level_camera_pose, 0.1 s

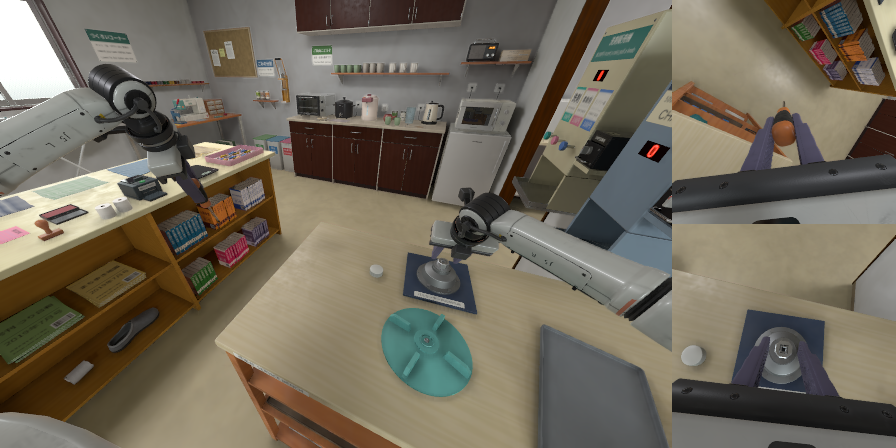R 310 429 476, 17 85 50, 95 0 -32, 46. L -354 252 522, -10 88 47, -37 -47 80, 28. Base. Camera 531, 0 56 83, 100 0 0
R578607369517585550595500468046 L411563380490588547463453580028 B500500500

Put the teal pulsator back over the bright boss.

R575604363515585550596500472066 L411563380490588547463453580019
